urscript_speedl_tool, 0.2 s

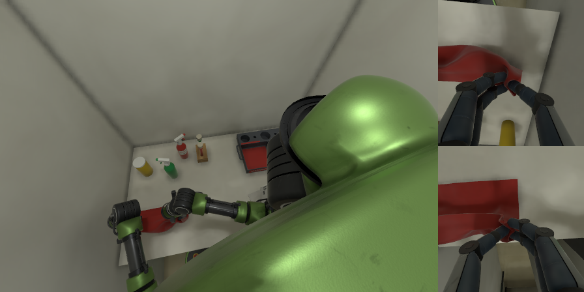R -195 830 133, 0 100 0, 98 0 19, 0, tips 0 -12 144, 12 3 146, -12 4 146. L -398 828 97, 0 100 0, -99 0 -16, 0, tips 0 2 145, 12 -15 144, -12 -12 147. Base. Head -38 57. Camera 1781, 0 84 54, 100 0 0

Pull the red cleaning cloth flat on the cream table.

speedl(in_tool([-0.011, 0.004, 0.007, -0.03, 0.02, 0.01]), a=5) # right
rq_move(255) # right
set_thumb([0.000, 0.000, 0.000]) # right
set_index([0.000, 0.000, 0.000]) # right
set_middle([0.000, 0.000, 0.000]) # right
speedl(in_tool([0.011, -0.002, 0.006, 0.00, 0.00, 0.00]), a=5) # left
rq_move(255) # left
set_thumb([0.000, 0.000, 0.000]) # left
set_index([0.000, 0.000, 0.000]) # left
set_middle([0.000, 0.000, 0.000]) # left
set_base([0.000, 0.000, 0.00])
set_head([0.00, 0.00])
